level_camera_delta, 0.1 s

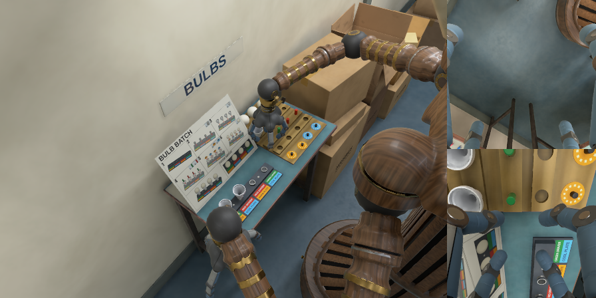R 75 1115 932, -1 100 0, 8 0 -100, 72, tips 0 -46 179, 46 0 179, 0 46 179, -46 0 179. L -75 957 315, 0 100 0, 67 0 75, 195, tips 0 110 179, 110 0 179, 0 -110 179, -110 0 179. Base. Camera 1219, -9 78 62, 99 11 0

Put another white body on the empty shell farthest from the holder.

R518504550500500499501t500500500i500500500m500500500r500500500 L500500500500500500500 B500500500
